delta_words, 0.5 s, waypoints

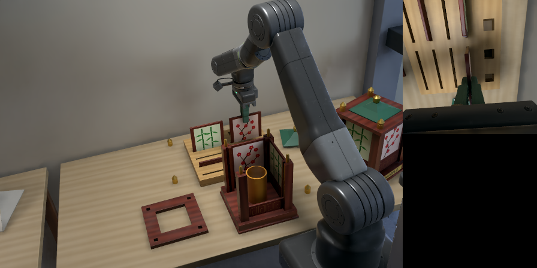R 71 781 1224, 0 100 0, -26 0 97, 5. Camera 899, -6 56 83, 99 10 0

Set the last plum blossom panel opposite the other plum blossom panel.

R right 1 up 44 near 2 tipaway 0 close 5
